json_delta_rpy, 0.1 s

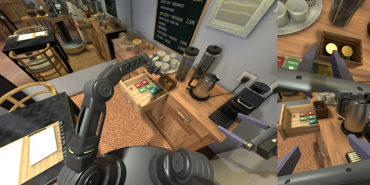R 208 -444 1069, 83 24 -50, 37 -91 18, 110. L 675 -219 985, 32 -60 -73, -88 -48 1, 35. Camera 48 -7 1511, 64 -4 -77, -6 -100 0

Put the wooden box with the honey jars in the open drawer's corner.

{"right": {"position": {"x": 0.2, "y": 0.2, "z": 0.0}}, "left": {"position": {"x": 1.6, "y": -3.3, "z": -3.7}}}
